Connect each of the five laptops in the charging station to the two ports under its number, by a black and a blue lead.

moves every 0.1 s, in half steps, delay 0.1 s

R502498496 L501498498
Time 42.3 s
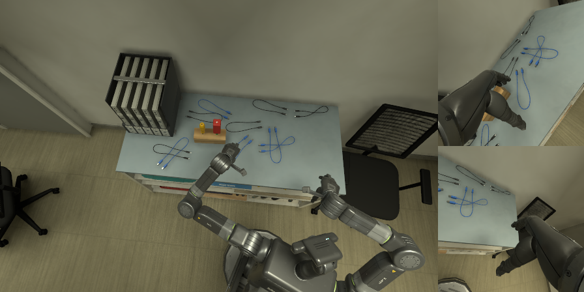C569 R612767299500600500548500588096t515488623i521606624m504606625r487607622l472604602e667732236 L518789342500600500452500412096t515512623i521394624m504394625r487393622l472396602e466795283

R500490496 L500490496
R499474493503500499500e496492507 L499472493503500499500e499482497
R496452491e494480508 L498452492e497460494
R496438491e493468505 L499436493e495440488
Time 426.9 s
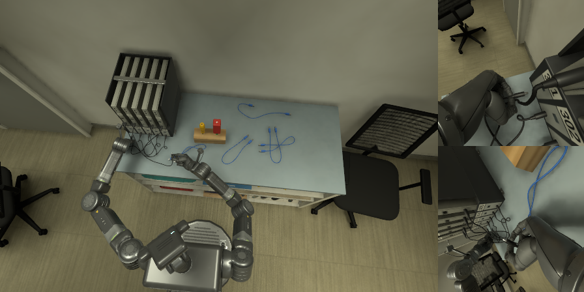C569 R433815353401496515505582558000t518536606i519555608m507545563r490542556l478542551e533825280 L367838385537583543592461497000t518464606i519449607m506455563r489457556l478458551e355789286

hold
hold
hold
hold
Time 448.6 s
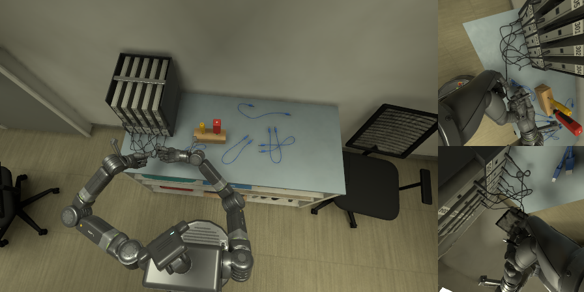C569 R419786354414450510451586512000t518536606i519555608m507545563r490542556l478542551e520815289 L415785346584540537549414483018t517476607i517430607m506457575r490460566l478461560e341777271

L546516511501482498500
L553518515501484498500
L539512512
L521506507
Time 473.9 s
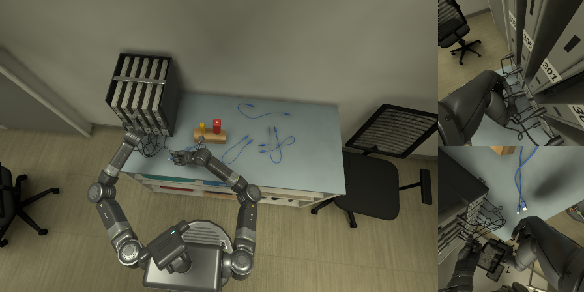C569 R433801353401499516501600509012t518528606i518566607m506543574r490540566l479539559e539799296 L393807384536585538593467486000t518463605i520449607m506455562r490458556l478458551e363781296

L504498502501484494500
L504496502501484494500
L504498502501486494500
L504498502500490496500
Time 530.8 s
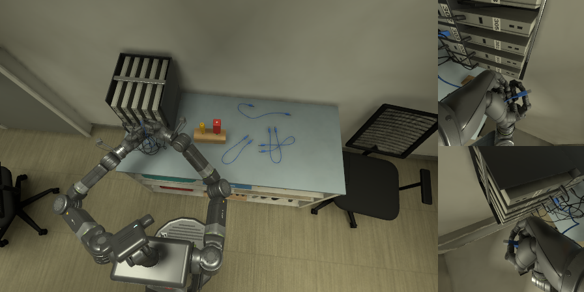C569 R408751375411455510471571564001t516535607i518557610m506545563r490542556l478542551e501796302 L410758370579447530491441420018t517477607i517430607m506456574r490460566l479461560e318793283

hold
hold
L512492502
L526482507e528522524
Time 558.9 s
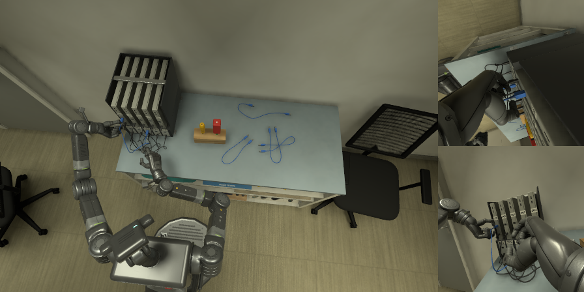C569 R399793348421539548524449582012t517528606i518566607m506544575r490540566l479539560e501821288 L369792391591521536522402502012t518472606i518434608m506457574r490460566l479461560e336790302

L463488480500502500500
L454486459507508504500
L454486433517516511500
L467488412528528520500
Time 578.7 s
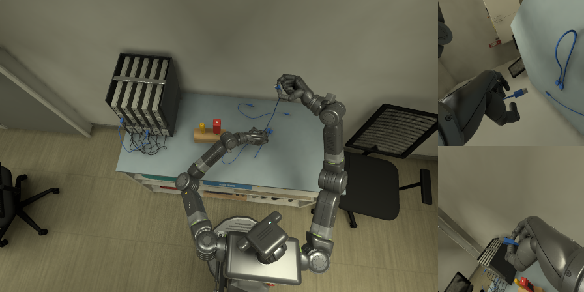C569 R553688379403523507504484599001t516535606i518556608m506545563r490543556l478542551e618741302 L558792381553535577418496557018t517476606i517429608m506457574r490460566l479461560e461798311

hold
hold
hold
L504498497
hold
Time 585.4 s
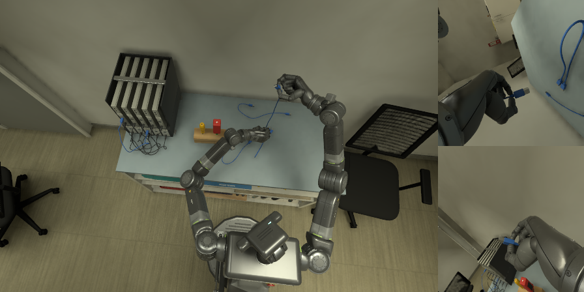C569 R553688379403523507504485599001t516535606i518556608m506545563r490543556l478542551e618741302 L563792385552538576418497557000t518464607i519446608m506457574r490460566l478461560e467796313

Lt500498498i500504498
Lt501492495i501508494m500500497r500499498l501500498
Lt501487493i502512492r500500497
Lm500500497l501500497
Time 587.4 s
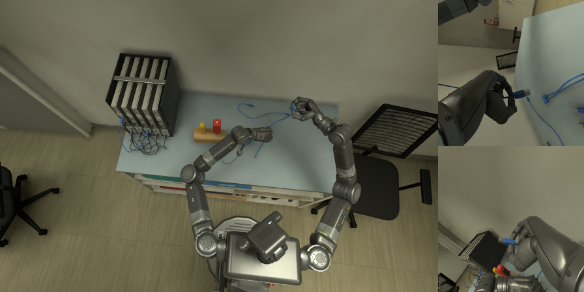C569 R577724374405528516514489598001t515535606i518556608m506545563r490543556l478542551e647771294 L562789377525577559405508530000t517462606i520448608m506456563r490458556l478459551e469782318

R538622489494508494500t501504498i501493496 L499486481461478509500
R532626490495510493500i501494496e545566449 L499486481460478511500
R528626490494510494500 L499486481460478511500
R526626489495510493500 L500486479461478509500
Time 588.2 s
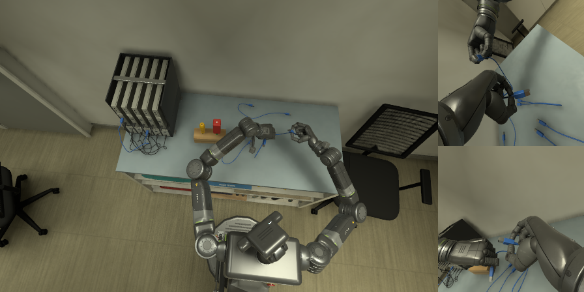C569 R590777367410536524524494597001t516535606i519556608m506545563r490543556l478542551e663796272 L560785368503599513401504489000t517462606i520448608m506456563r490458556l478459551e477769320

R509600448 L462464486474442481500
R505574457 L453460491485438474500
R500540475 L449460493491436470500
R499518488 L449460493494434469500
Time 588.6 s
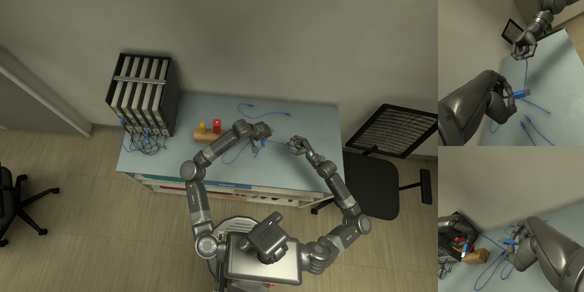C569 R591790360410536524524494597001t516535606i519556608m506545563r490543556l478542551e667800261 L552778366516599506415517450000t517462606i520448608m506456563r490458556l478459551e465770318

L450460491494434469500
L452460492494434469500
L458464493494442474500
L467472494495454479500e466492484
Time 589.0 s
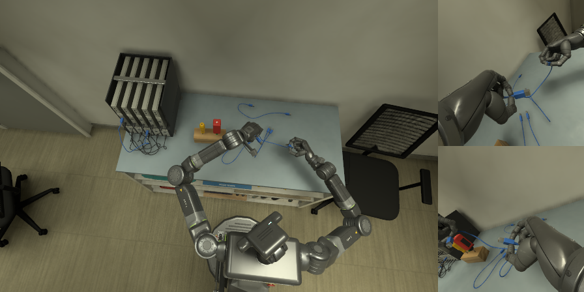C569 R591790360410536524524494597001t516535606i519556608m506545563r490543556l478542551e667800261 L545772366529595512443527423000t517462606i520448608m506456563r490458556l478459551e453771313

L480484494498472487500
L491490495498488495500
L496496498
hold
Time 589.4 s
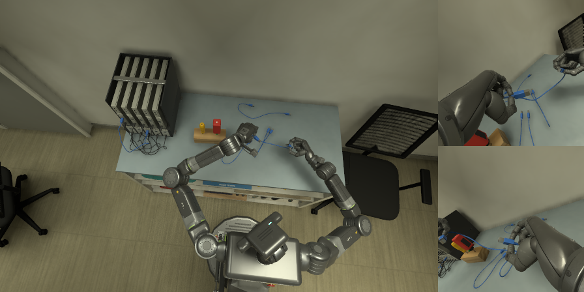C569 R591790360410536524524494597001t516535606i519556608m506545563r490543556l478542551e667800261 L543770365533593514454529416000t517462606i520448608m506456563r490458556l478459551e451770312

hold
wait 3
L496498498
R496498498
hold
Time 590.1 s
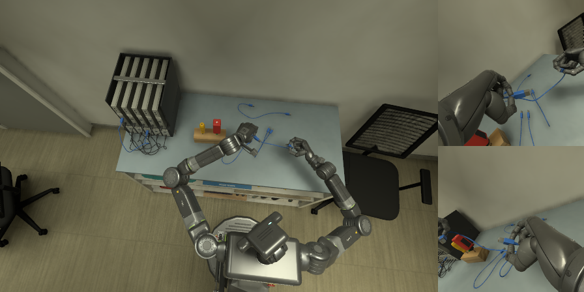C569 R591790360410536524524494597001t516535606i519556608m506545563r490543556l478542551e667800261 L542770365533593514454529416000t517462606i520448608m506456563r490458556l478459551e451770312

hold
hold
B500501500
B499506500
B498515500
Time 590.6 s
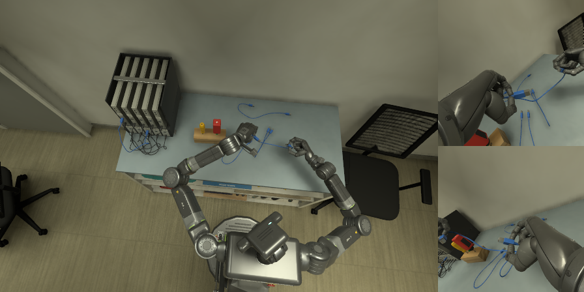C569 R590790360410535524524494597001t516535606i519556608m506545563r490543556l478542551e666800261 L542770365532594514454528416000t517462606i520448608m506456563r490458556l478459551e450770312

B497525500
B496534500
B494543501
R496496498501502498500 B493550501
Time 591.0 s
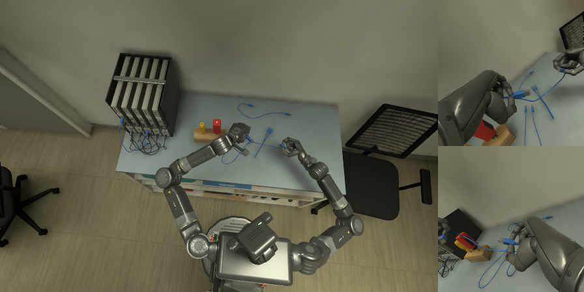C569 R576790360410536524523494597001t516535606i519556608m506545563r490543556l478542551e653801261 L528770365533594514454529416000t517462606i520448608m506456563r490458556l478459551e436770311

B493558501
B493563500
B492567500
B491570500
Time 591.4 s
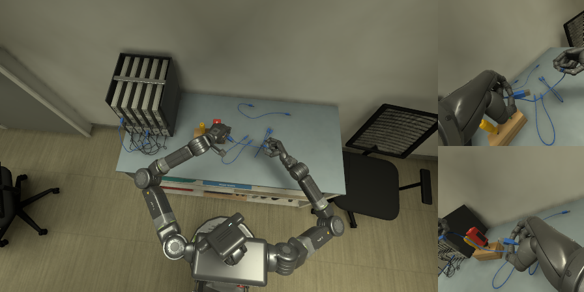C569 R551790360410536525524494597001t516535606i519556608m506545563r490543556l478542551e627800260 L503770364532594514454528416000t517462606i520448608m506456563r490458556l478459551e410770311

B490570501
B490571501
B491570501
L501498498 B492569501
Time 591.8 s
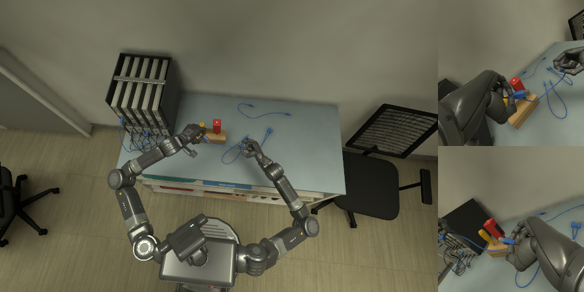C569 R521790358410536525524494597001t516535606i519556608m506545563r490543556l478542551e598800259 L472770363533593514454529416000t517462606i520448608m506456563r490458556l478459551e381770310

B492565501
B492560500
B493553500
B494545500
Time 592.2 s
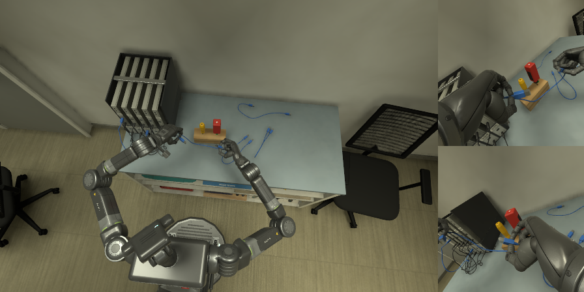C569 R494790358410536524524494597001t516535606i519556608m506545563r490543556l478542551e572800259 L446770363533593514455529416000t517462606i520448608m506456563r490458556l478459551e355770309

B495537501
B496528500
B498519500
B499510500
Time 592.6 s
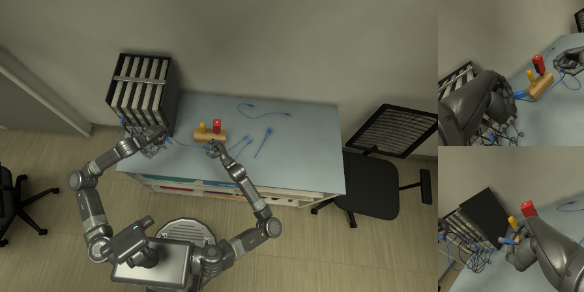C569 R482790357410536524524494597001t516535606i519556608m506545563r490543556l478542551e559800258 L433770362533593514455529416000t517462606i520448608m506456563r490458556l478459551e343770308

hold
hold
hold
hold
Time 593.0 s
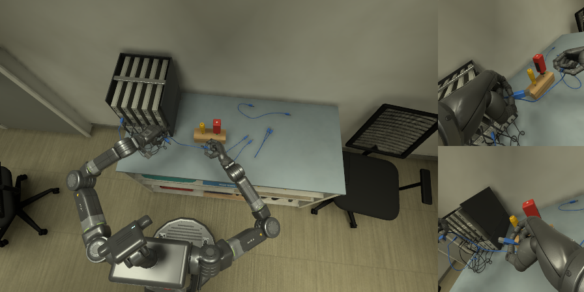C569 R482790357410536524524494597001t516535606i519556608m506545563r490543556l478542551e559800258 L434770362532594514455529416000t517462606i520448608m506456563r490458556l478459551e342770308

hold
hold
hold
hold
R477504497493504505500 L488506501492490494500
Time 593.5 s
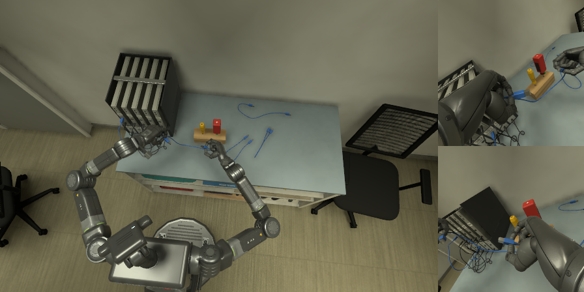C569 R481790357410536524524494597001t516535606i519556608m506545563r490543556l478542551e558800258 L433770362533593514455529416000t517462606i520448608m506456563r490458556l478459551e342770308

R450510496482508513500 L475518505484476487500
R411518493470512522500 L457530509473462479500
R386522493459516530500 L446538512467452473500
R368526493453520534500 L439544513461446470500
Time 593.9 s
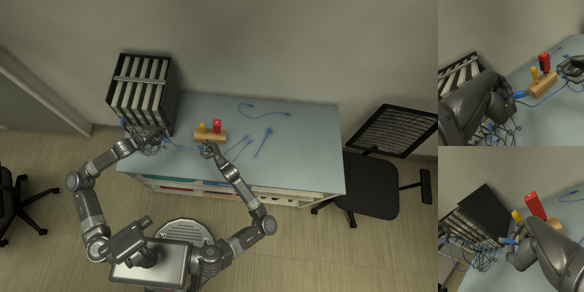C569 R467793357407528525530514594001t516535606i519556608m506545563r490543556l478542551e550808265 L427775364542591508477519404000t517462606i520448608m506456563r490458556l478459551e338773306

R365528494452520535500 L440546511461446470500
R364528491452520535500e384558560 L441546509460446469500
R373526491453520534500e386548552 L442544512460446469500
R400520492464516526500e405534538 L442544510460446469500
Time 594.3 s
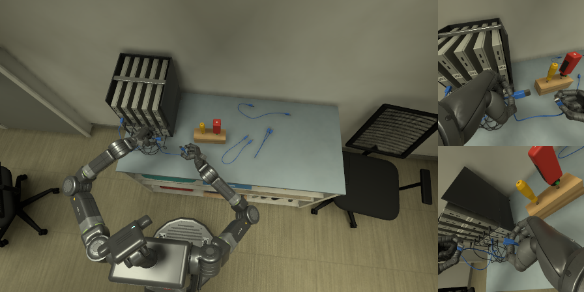C569 R442798356406516530534549580001t516535606i519556608m506545563r490543556l478542551e529819277 L416784366557582503514494401000t517462606i520448608m506456563r490458556l478459551e332779302

R427514493474512520500e426524524 L442546510460444469500
R464506495485506510500 L443544508461444470500
R488500496 L446544507461446470500
L446544507461446470500e480516478
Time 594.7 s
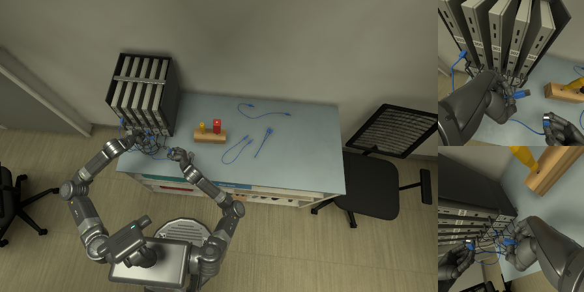C569 R432800355406511534533562571001t516535606i519556608m506545563r490543556l478542551e520823280 L405792368571570507543464418000t517462606i520448608m506456563r490458556l478459551e328783297

R503498499 L446548507460446469500e480514478
R501498498 L443546508461444470500
L446546507460444469500
L446544507461444470500
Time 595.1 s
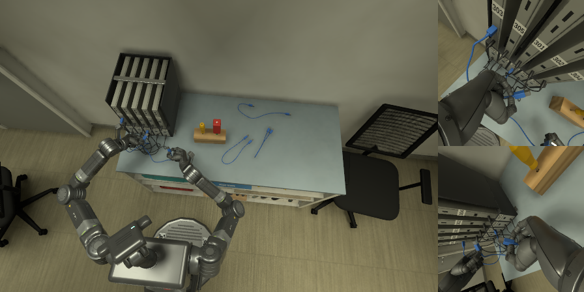C569 R432800355406512533533562571001t516535606i519556608m506545563r490543556l478542551e520822280 L395801370580557518557435450000t517462606i520448608m506456563r490458556l478459551e324787293

L448546508461446470500
L447550510460446472500
L452556513462450473500
L465566522471460478500
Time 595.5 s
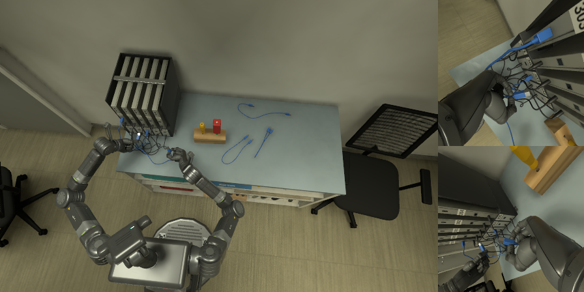C569 R432800355406512533533562571001t516535606i519556608m506545563r490543556l478542551e520822280 L385811373581548533554416490000t517462606i520448608m506456563r490458556l478459551e322790290

L480574530481474485500
L493572535490488493500
L502564535
L505542532
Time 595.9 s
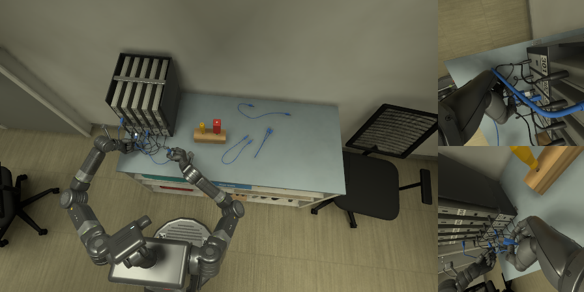C569 R432800355406512533533562571001t516535606i519556608m506545563r490543556l478542551e520822280 L382823379580545539548412504000t517462606i520448608m506456563r490458556l478459551e326795291

L505524525
L501508514
L502500505502498501500
Le497494501
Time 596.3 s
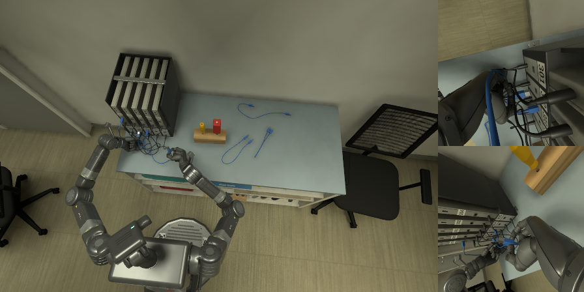C569 R432800355406511533533562571001t516535606i519556608m506545563r490543556l478542551e520822280 L383828384580545539548412504000t517462606i520448608m506456563r490458556l478459551e328797293

hold
hold
hold
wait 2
R505498498 L505496498
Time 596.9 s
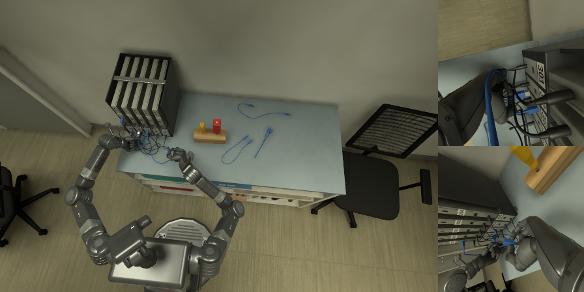C569 R432800355406511533533562571001t516535606i519556608m506545563r490543556l478542551e520822280 L382828384580545540548412504000t517462606i520448608m506456563r490458556l478459551e328796293

hold
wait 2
L501496498
hold
L502496501499500502500
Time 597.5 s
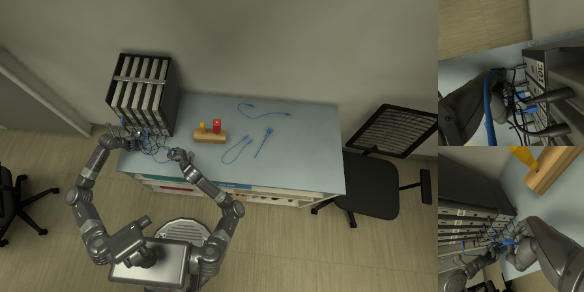C569 R432800355406512533533562571001t516535606i519556608m506545563r490543556l478542551e520822279 L383828384580545540548412504000t517462606i520448608m506456563r490458556l478459551e328796293

L502496505498498504500
L502496508499498506500
L503498511
L503498511
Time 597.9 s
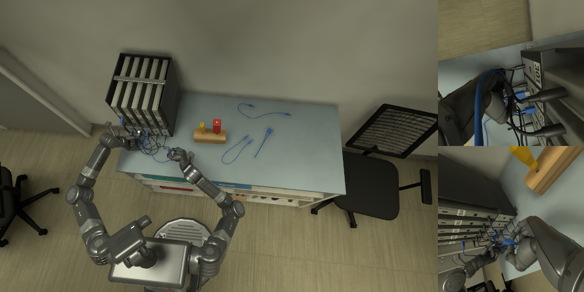C569 R433800355406511533533562571001t516535606i519556608m506545563r490543556l478542551e520822279 L383828386578548540550414505000t517462606i520448608m506456563r490458556l478459551e330795295

L502496508
L501496507500498500500
L502496505
L502496505
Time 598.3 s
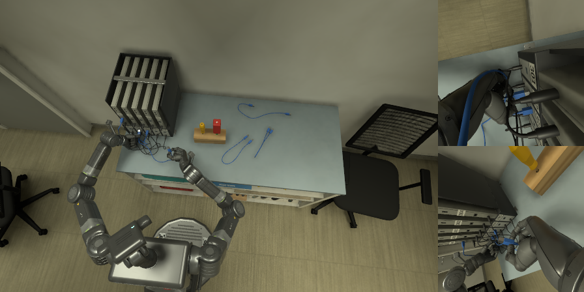C569 R432800355406511533533562571001t516535606i519556608m506545563r490543556l478542551e520822279 L383828388578548540550414505000t517462606i520448608m506456563r490458556l478459551e331795296

L500492504
L498490504
L496488503
L497488505
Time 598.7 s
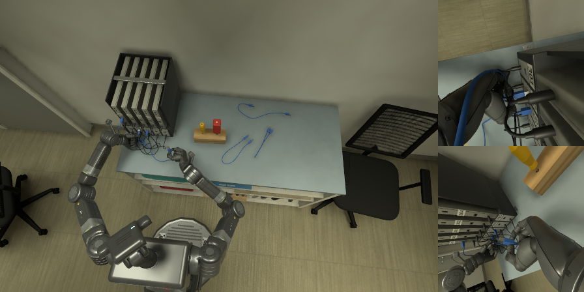C569 R432800355406511533533562571001t516535606i519556608m506545563r490543556l478542551e520822280 L382827388578548540550414506000t517462606i520448608m506456563r490458556l478459551e332795297

L498486508
L500488509
hold
hold
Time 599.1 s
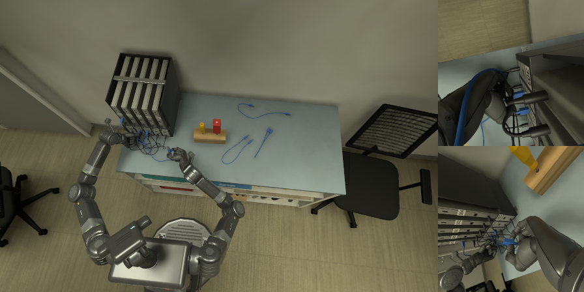C569 R432800355406511533533562571001t516535606i519556608m506545563r490543556l478542551e520822280 L382826389578548540550414506000t516462606i520448608m506456563r490458556l478459551e332794297

hold
L502492510
L503490515
L503490520
L503490520
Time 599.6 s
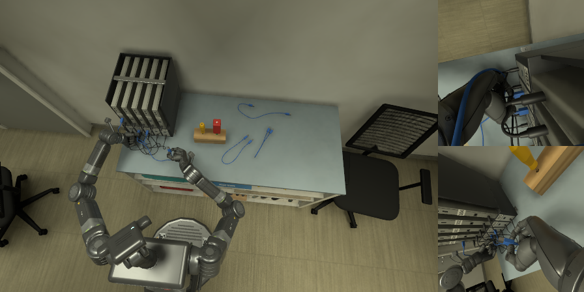C569 R432800355406511533533562571001t516535606i519556608m506545563r490543556l478542551e520822280 L382826390578548540550414506000t516462606i520448608m506456563r490458556l478459551e334794299

L503490515
L502490517
L502490513
L501492507
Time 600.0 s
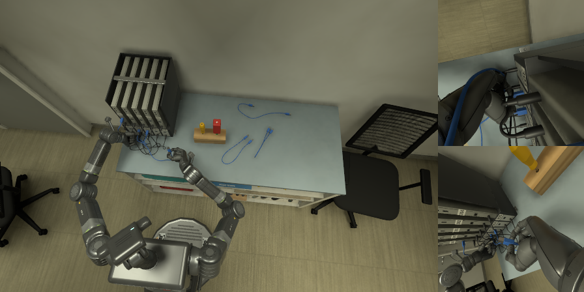C569 R432800355406511533533562571001t516535606i519556608m506545563r490543556l478542551e520822280 L382826390578549540551414506000t516462606i520447608m506456563r490458556l478459551e334793299

L499492502
L499492497
hold
hold
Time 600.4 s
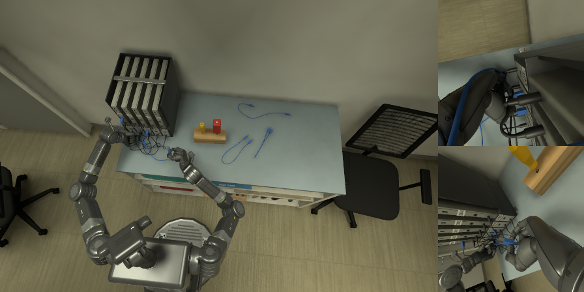C569 R433801356406512533533562571001t516535606i519556608m506545563r490543556l478542551e520822280 L382826390578548540550414506000t516462606i520447608m506456563r490458556l478459551e333794298

hold
R496484512490502506500 Lt502490494i501510493m500500501r500499500
R490466531480504512500 Lt502499498i500499497m500500505r500501504l500500502
R481440553466506521500 Lt501510500i499488499m500500506r500502508l500501504
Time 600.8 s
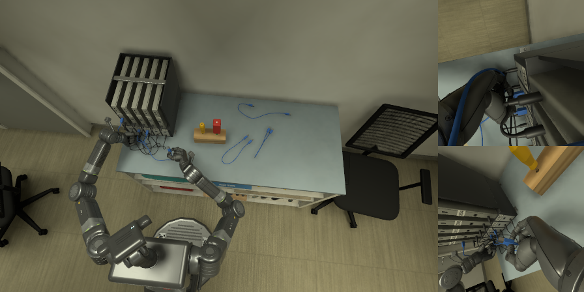C569 R432798358406510534532567567001t516535606i519556608m506545563r490543556l478542551e518821282 L382826390578548540550414506000t516462606i520447608m506456564r490458557l478459552e333794298

R475424568455508526500 L500494500t500514501i498483500m500500506r500502506l501502505
R469412579447510531500 Lt500515502i496483500m500500506l501501503
R467408582444510533500t501506497i501492495 Lt500512501i496487500m500500505r500500502
R467410582444510533500t501507497i501491495 Lt500508500i497492500m500501504r500500502l500500502
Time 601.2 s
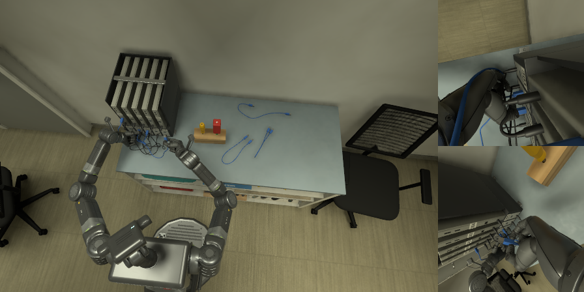C569 R427785371407505536522587544001t516535606i519556608m506545563r490543556l478542551e503807297 L382825391578548541550414505017t517475607i517431607m506456571r490460563l479460556e333794298

R471416575448510529500t501508496i502490494e430386555 Lt500505499i498494501r500500502
R478432558458508523500t501510495i502489493e454396539 Lt500497499i500501500l500501503
R485450542470506518500t501511494i502488492e475414525 Lt501491498i501507499m500500497r500500499l501500500
R495472522484504509500 Lt501486497i502512497r500500497l501499497
